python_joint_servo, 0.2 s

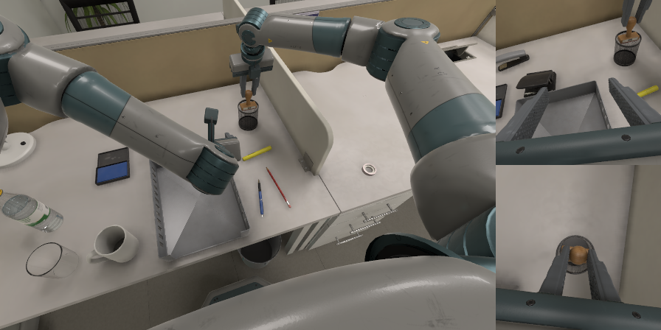R joints 84 34 -92 79 -106 75 -130, 775 -240 159, 27 -2 -96, -4 -100 1, 29. L joints 97 2 -118 129 -144 99 -52, 548 -46 211, 80 -5 -60, -10 -99 -5, 100. Torso joints 720. Camera 125 -24 683, 54 -18 -82, -31 -95 0
right.servo_j([1.472, 0.585, -1.601, 1.375, -1.854, 1.300, -2.273])
right.gripper.move(0.029)
left.servo_j([1.694, 0.028, -2.063, 2.248, -2.521, 1.720, -0.901])
left.gripper.move(0.100)
torso.move(0.720)

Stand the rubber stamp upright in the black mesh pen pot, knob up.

right.servo_j([1.465, 0.591, -1.611, 1.406, -1.890, 1.288, -2.238])
right.gripper.move(0.000)
